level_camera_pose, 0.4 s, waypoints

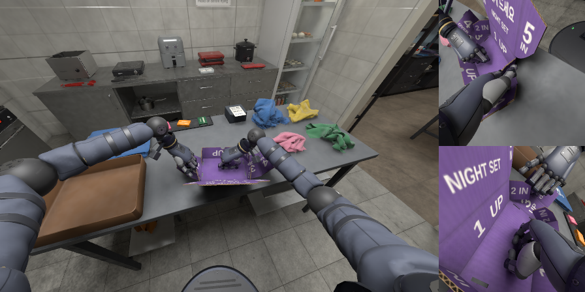R 48 583 436, 0 100 0, -100 0 -5, 3, tips 18 34 103, 19 61 104, 7 44 68, -10 41 61, -21 40 55. L -176 521 391, -33 94 -1, -94 -33 -3, 0, tips 64 -96 79, 23 -81 105, 5 -84 111, -13 -78 106, -31 -69 91. Base. Camera 1418, 0 70 72, 100 0 0
R512646359500600500400500495003t500500500i500500500m500500500r500500500l500500500 L456630348467594499406467497000t500500500i500500500m500500500r500500500l500500500 B500500500

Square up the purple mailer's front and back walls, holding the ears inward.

R513648359501600500400501495009t500496503i499504504m500500503r500500503l500500502 L462631348467595499406467497000t500499500l500499501
